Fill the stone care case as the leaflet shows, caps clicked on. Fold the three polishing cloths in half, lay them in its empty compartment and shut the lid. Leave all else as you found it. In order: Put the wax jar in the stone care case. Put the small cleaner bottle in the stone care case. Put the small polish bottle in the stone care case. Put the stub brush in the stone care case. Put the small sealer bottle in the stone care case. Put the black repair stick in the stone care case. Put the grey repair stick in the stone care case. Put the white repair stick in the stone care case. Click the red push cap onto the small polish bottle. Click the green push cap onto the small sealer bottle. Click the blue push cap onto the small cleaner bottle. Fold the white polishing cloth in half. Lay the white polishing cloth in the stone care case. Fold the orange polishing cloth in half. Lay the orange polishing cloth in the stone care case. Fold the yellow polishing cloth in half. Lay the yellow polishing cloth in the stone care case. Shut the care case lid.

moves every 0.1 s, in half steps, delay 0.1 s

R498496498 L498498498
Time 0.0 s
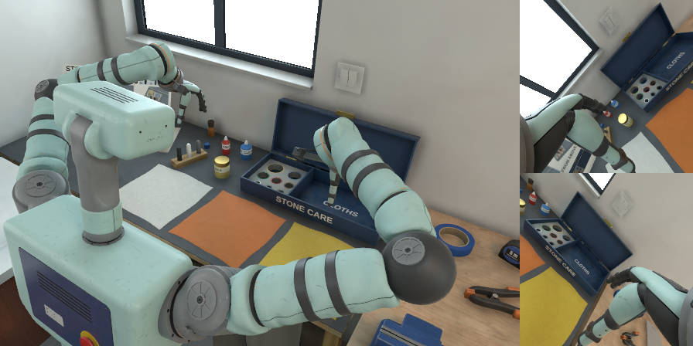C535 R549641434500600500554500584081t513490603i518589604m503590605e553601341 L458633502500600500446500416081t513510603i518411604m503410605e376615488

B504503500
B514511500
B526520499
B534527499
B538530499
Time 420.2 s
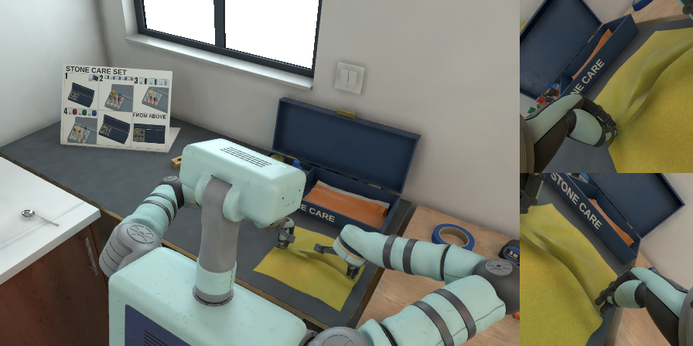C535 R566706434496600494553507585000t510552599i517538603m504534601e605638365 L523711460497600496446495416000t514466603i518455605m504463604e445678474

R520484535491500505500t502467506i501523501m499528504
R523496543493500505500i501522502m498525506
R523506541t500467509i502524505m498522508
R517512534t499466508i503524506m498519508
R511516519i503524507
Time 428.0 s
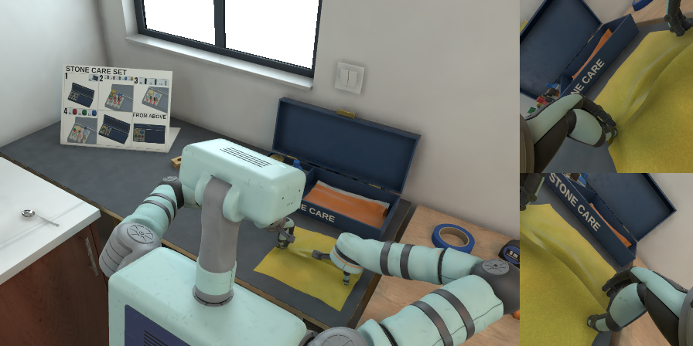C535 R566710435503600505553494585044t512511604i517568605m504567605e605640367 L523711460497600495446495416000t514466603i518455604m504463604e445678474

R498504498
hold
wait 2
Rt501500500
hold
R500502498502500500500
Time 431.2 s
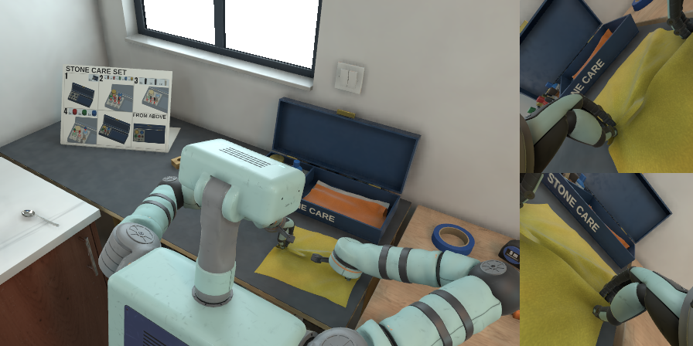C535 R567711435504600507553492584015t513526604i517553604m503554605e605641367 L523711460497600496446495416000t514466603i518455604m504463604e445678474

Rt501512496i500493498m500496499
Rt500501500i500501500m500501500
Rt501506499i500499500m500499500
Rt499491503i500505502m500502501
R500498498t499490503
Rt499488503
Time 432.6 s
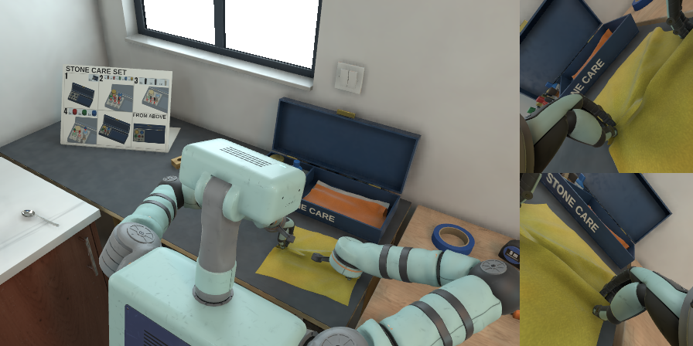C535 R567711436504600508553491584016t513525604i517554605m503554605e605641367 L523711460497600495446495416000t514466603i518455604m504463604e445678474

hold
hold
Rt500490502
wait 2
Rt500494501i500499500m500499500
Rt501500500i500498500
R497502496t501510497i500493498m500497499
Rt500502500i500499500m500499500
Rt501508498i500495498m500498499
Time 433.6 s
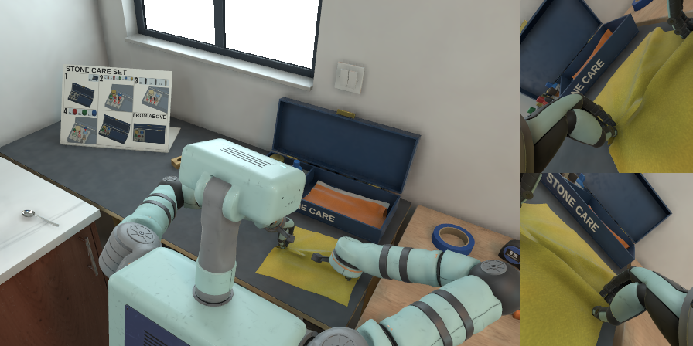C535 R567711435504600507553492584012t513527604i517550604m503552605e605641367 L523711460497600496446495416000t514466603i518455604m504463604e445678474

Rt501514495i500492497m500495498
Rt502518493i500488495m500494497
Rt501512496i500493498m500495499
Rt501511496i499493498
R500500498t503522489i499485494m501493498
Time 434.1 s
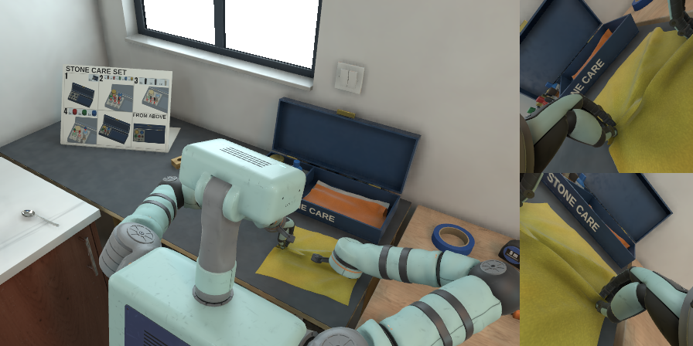C535 R567711436504600507553492584001t513534602i518546604m503548604e605641367 L523711460497600496446495416000t514466603i518455604m504463604e445678474

R500502498t504528483i498480489m501490495
R500502498t505529482i500479489m501489495
Rt506530482
Ri499478488
R498502500m499489495
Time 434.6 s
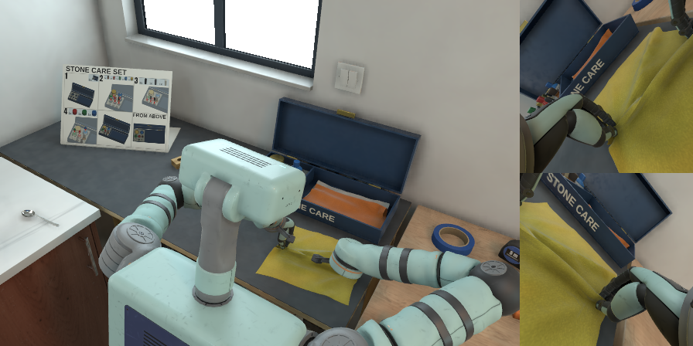C535 R567711435504600508553491584000t514534602i518546604m505547604e605642367 L523711460497600496446495416000t514466603i518455604m504463604e445678474

Rt504530482
Ri498478488
Rt505531481m500488494
R498500498
Ri498477487
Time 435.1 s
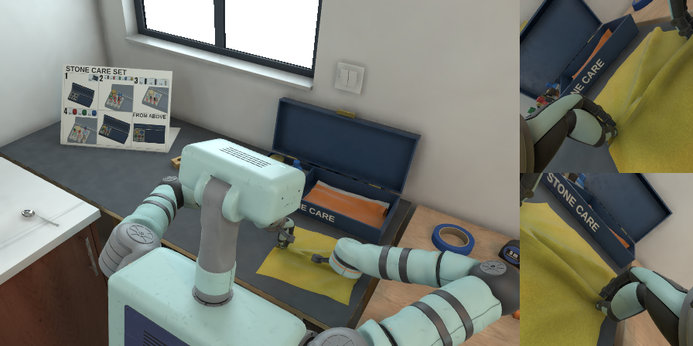C535 R567711436504600508553491584000t513534602i518545604m501545603e605642367 L523711460497600496446495416000t514466603i518455604m504463604e445678474

Rt505532481
Rm503492497
Ri498476487
Rm502492496
Rt504532480i497475486m499490495
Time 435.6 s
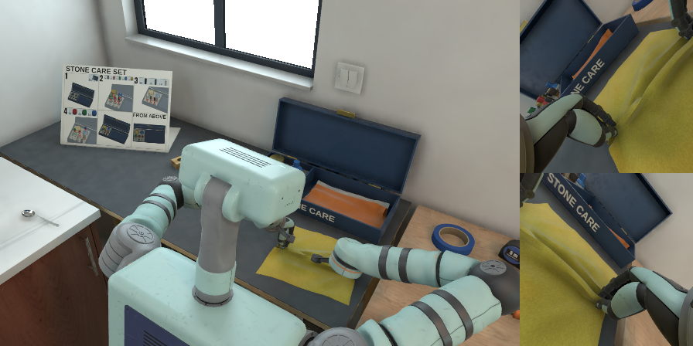C535 R567711436504600508553491584000t514535603i518545605m505544604e605641367 L523711460497600496446495416000t514466603i518455604m504463604e445678474

hold
Rt505532480i497475486m501490495
Ri497474485
Rm503490495
Rt506531480
hold
hold
Ri497474485
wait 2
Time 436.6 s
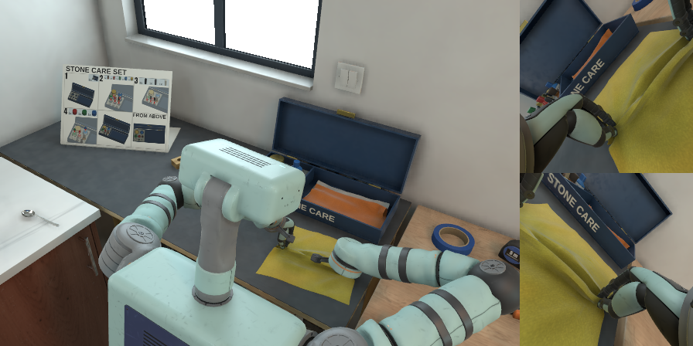C535 R567711436504600508553491584000t512538603i518544605m501542604e605641367 L523711460497600496446495416000t514466603i518455604m504463604e445678474

hold
Rt507532479m503489494
hold
R502498498 L500494498
R500490498 L500486500
R500480500 L500476500502500498500
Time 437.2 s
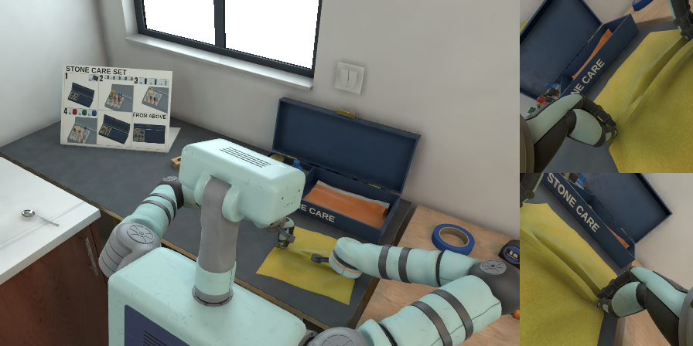C535 R567711436504600507553492584000t512538603i518544605m503543604e605641367 L523710460497600495446494416000t514466603i518455605m504463604e445677474

R498466500 L498466500504498497500
R498458500 L498458502506498497500
R498456500 L500456502506500497500
R498456502 L500456502504500497500
R498458502 L498456502504500497500e502480502
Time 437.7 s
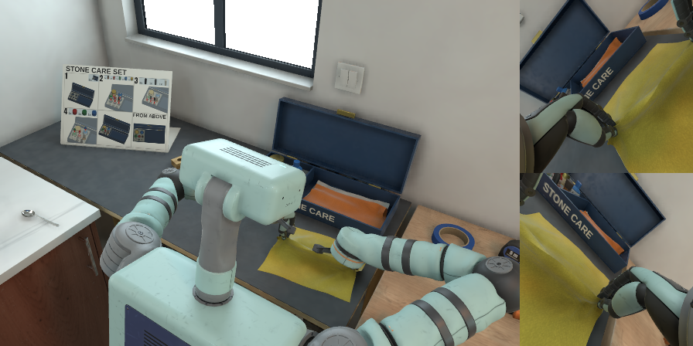C535 R567701436504600508553491584000t512538603i518544605m503543604e605635364 L524701461499600499447499415000t514466603i518455605m504463604e446669476

R499458504500498498500 L499458504504500497500e502484502
R499458506i497474485 L501458508504498497500
R501458508 L500460510504498497500
R502460510502500500500 L500460510506500497500
R500460514 L500462514
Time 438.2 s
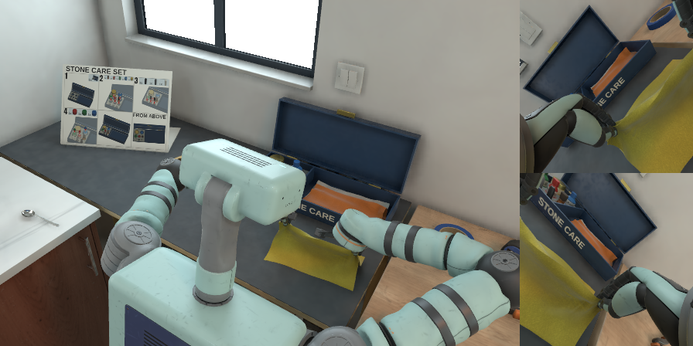C535 R567691438505600507552491585000t511538603i518543605m503543605e603630362 L524690464502600503448503415000t514465603i518455605m504463604e446663476

R500462516t507532479m502487493 L503462518504500497500
R499462518 L503464518504500497500
R501462520 L501464520504500497500
R501464520 L501464520504500497500
R500470516 L500470516504500497500e502500500
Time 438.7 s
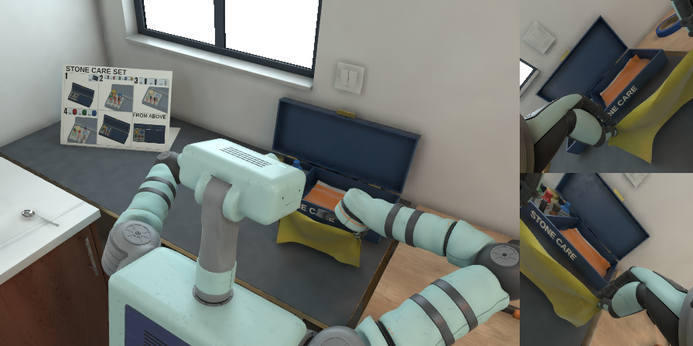C535 R568681444505600508552491585000t511538603i518543605m502543605e601626364 L525680470504600506448507415000t514465603i518455605m504463604e445658476

R500474512i497474485 L500476512e504504499
R499482508 L499482508502500500500
R499488504 L501486504
R500492500 L500492500502500500500
hold
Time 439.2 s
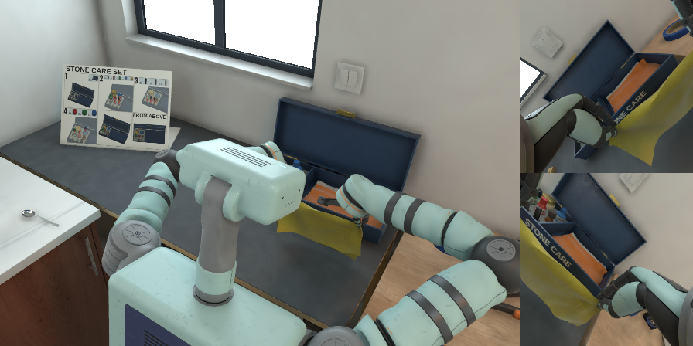C535 R568676447505600508552491585000t511538603i518543606m502543605e600625365 L525675473505600508448509415000t514465603i518455605m504463604e445657476

Rt507533479
R498498498
hold
L498496498
hold
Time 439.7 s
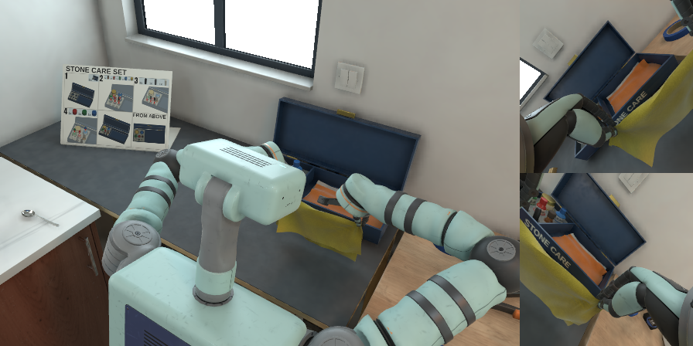C535 R568676447505600508552491585000t511538603i518543606m502543605e600625365 L525675473505600508448509415000t514465603i518455605m504463604e445657476

Rt507533478
hold
hold
hold
hold
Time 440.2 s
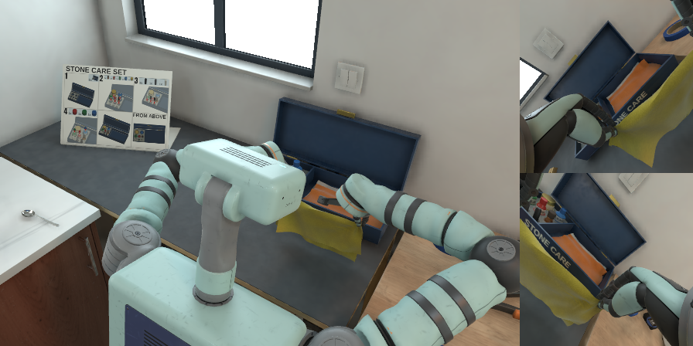C535 R568676447505600508552491585000t511538603i518543606m502543605e600625365 L525675473505600508448509415000t514465603i518455605m504463604e445657476

hold
hold
Ri497473484
hold
R500496502 L500498500
R504496510 L504498510
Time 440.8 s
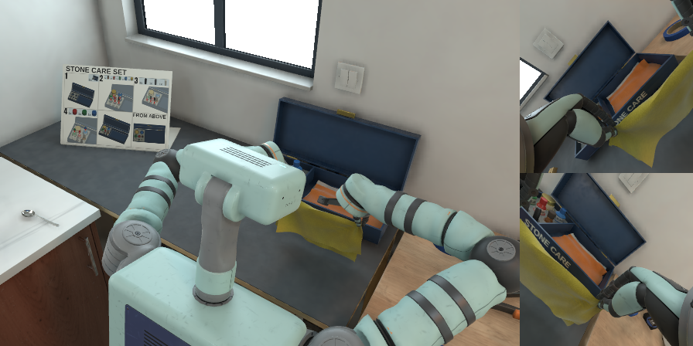C535 R568676447505600508552491585000t511538603i518543606m502543605e600625365 L525675473505600508448509415000t514465603i518455605m504463604e445657476

R509498519 L509498519
R514498528 L514498528
R518498536 L518498536
R520496537 L518500538
R520496537 L518500538502500498500
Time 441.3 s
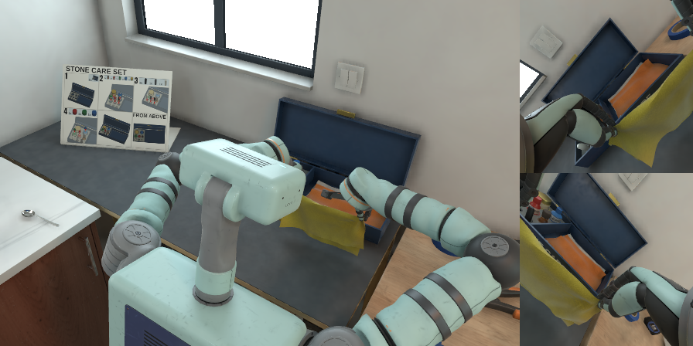C535 R572676454505600507552491585000t511538603i518543606m502543605e599626369 L529676481504600508448509415000t514465603i518455605m504463604e448661476

R518498538 L520500535
R520500535502502498500 L520500535e521522495
R522502535 L522502535
R522504535502500500500 L522504535
R522506535 L521506533
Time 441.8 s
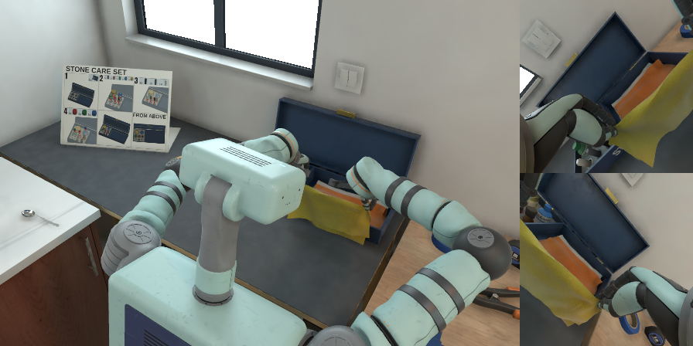C535 R578677465505600507553491585000t511538603i518543606m502543605e597629375 L535677492505600508448509415000t514465603i518455605m504463604e453665475

R522506535 L521506533
R521508533 L521508533
R519512531 L521512529
R518516527504500497500 L518514527504500497500
R518518527 L518518527
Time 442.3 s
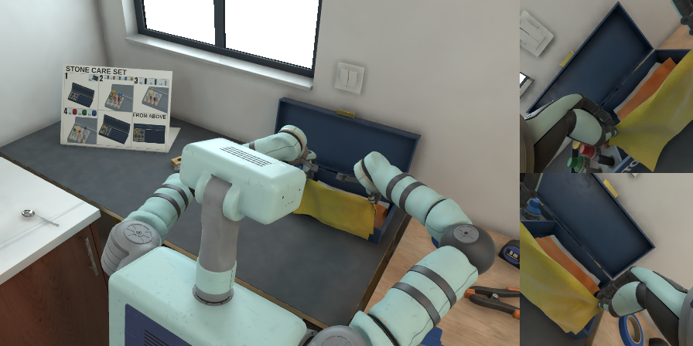C535 R584680475505600508553491585000t511538603i518543606m502543605e595634381 L542680501505600508448509415000t514465603i518455605m504463604e458667473

R518522527504500497500 L516522528504500497500
R518526526506500497500 L516526526504500497500
R514528524 L516528524504500497500
R516528524504500497500 L516528524506500497500
R516528524504500497500 L514528522
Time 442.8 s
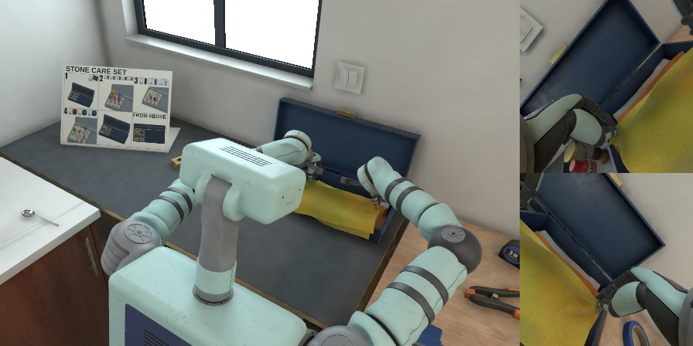C535 R589688483507599510552488584000t511538603i518543606m502543605e593640387 L547688510507599511448513415000t514465603i518455605m504463604e462671472

R516530522504500497500 L514530522504500497500
R513530520506500497500 L514530522503500495500
R513530520 L513530520504500497500
R514528522504500497500 L514528522504500497500
R514524526 L516524524504500497500
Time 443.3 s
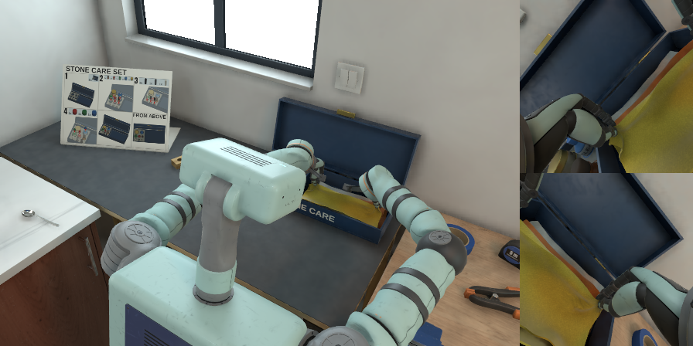C535 R594697490509599513552484584000t511538603i518543606m502543605e590648392 L551697517509599513448516416000t514465603i518455605m504463604e465674470

R518518527 L516518528
R518514527 L519514529
R516510526 L516508526
R516506522 L513506520
R510502515 L510502515
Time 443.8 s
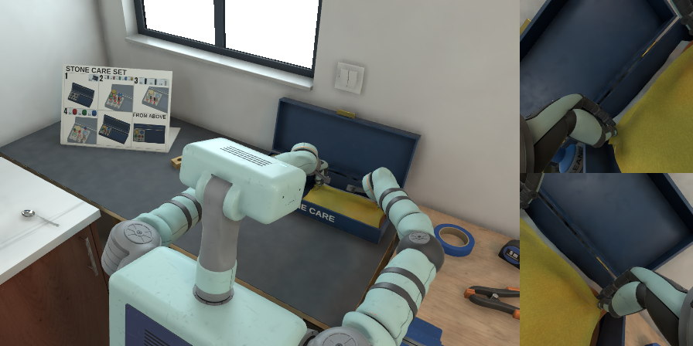C535 R599703499509599513552484584000t511538603i518543606m502543605e582655399 L557703525509599514448517416000t514465603i518455605m504463604e474672467

R505500507 L503500508
L500496500
R497496496502500500500
hold
hold
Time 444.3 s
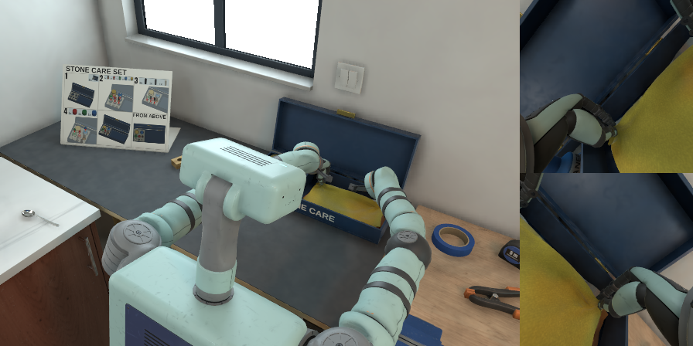C535 R601704501509599514552483584000t511538603i518543606m502543605e581656400 L558703527509598515448517416000t514465603i518455605m504463604e476671466

hold
hold
R497496494
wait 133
Rt506524486i498481490m502492495 Lt503475486i499517491m501506495
Rt503504497i499499498m501504499 Lt500494497i500502498m500492500
Rt502487501i500512500m500512500 Lt499510501i500490501m500483501
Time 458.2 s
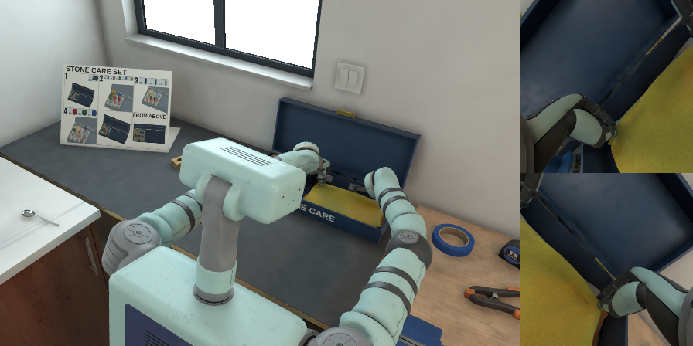C535 R601704501509599514552483584000t511538603i518543606m502543605e581656400 L558703527509598515448517416000t514465603i517455605m503463604e476671466

Rt502483501i500516500m501514500 Lt499514502i501489501
Rt503481502i499514499m502512500 Lt498516502i500489501m501484501
Rt501489501i500507499m501506500 Lt499508501i500495500m500492500
Rt500497501i500501500m500501501 Lt500502500m500497500
Ri500498501
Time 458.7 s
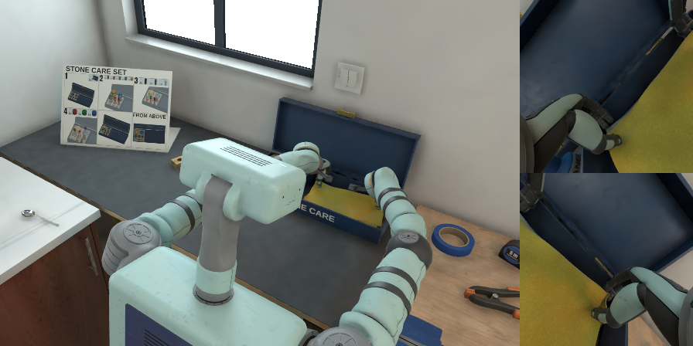C535 R601704501509599514552483584026t513520604i518559605m504558605e581656400 L558703527509598515448517416024t513479605i518443605m504442605e476671466

Rt500502500
Rm500499500
R497492494 L497492494
R497488494 L497488494
R497480494 L495480495
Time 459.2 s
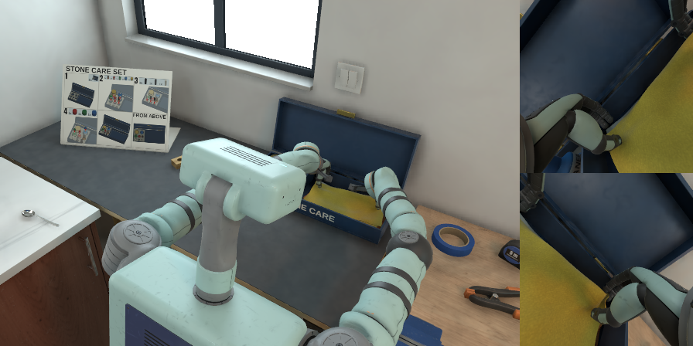C535 R600703501509599514552483584023t513522604i518557606m503557606e581655400 L558703527509598515448518416023t513478604i518443605m504443605e475671466

R495472493 L495472493
R494464489 L494464489
R492456485 L492456485
R487450480 L487450482
R484448474 L482448476
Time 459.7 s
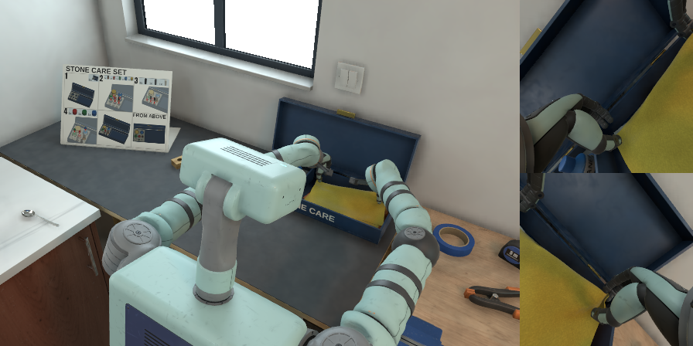C535 R599694499509599515552483584023t513522604i518557606m503557606e584648397 L557694525509598515448518416023t513478604i518443605m504443605e473668468

R483450470 L481452471
R481458469i500500499 L481458471
R486474478 L487472480
hold
hold
